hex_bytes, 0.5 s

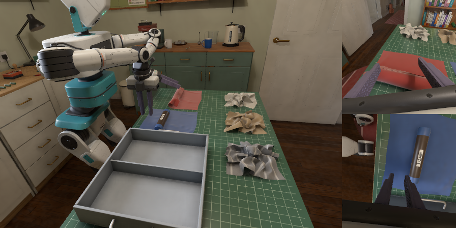R -132 417 750, 0 100 0, 97 0 -23, 28. L 16 425 1099, 90 44 0, 8 -15 -99, 100. Base. Camera 508, -3 50 87, 100 5 0

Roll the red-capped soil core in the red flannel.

62A6E485F800800800C7D73D8BF7DA598A7DA60372800800800
